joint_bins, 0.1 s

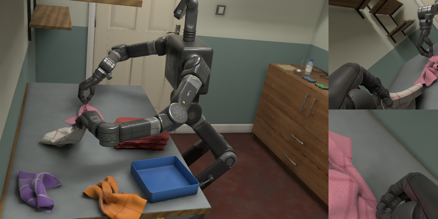R joints 71 30 -81 105 38 -75 65, 507 -46 35, 0 1 -100, 98 20 0, 0, tips 16 47 121, 19 58 124, 4 53 125, -13 52 122, -27 54 109. L joints 51 52 -20 43 127 -95 -88, 520 422 125, 23 -62 -75, -27 70 -66, 0, tips 7 -63 117, 22 -47 122, 4 -72 128, -12 -54 121, -28 -56 109. Torso joints 274. Base. Camera 600 1678 784, -27 -88 -40, -96 23 13

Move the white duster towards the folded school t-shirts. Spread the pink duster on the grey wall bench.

128 132 129 129 130 129 125 0 128 128 128 129 127 127 128 128 128 128 128 128 128 128 128 128 128 128 128 128 128 128 1 128 128 128 128 128 128 128 128 128 128 128 128 128 128 128 128 128 128 128
